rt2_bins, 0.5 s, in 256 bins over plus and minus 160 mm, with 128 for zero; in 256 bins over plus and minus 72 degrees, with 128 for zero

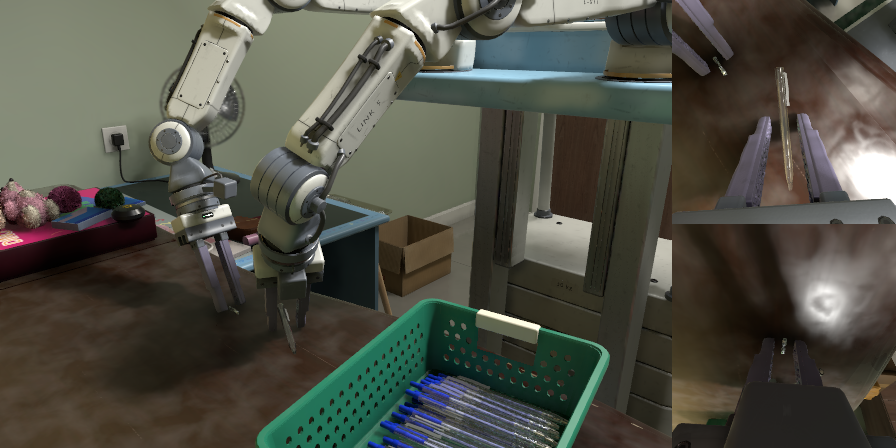R 782 -171 16, 0 44 -90, -100 0 0, 20. L 761 -62 17, -23 -39 -89, -86 50 0, 27. Camera 1161 473 387, -64 -69 -33, -73 69 -2

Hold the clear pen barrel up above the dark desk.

0 128 128 129 128 128 128 191 128 128 128 128 128 128 169
